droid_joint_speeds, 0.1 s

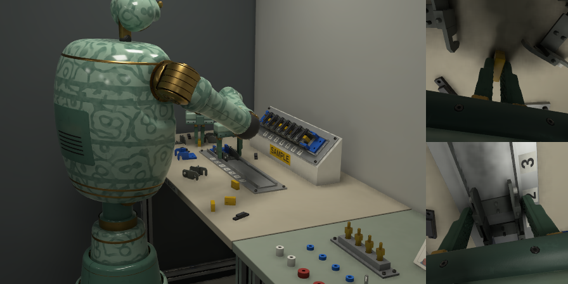R joints 61 9 -65 77 94 -121 33, 496 -36 32, 0 0 -100, -92 40 0, 67. L joints 65 23 -62 64 94 -110 -61, 570 199 21, -1 1 -100, 75 -66 -2, 11. Torso joints 356. Base. Camera -1149 -1551 727, 69 67 -28, 70 -72 0

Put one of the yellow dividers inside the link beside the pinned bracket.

[-0.01, 0.00, -0.01, 0.02, 0.00, 0.00, 0.02, 0.37, 0.00, 0.00, 0.00, 0.00, 0.00, 0.00, 0.00, 1.00, 0.000, 0.000, 0.000, 0.00]
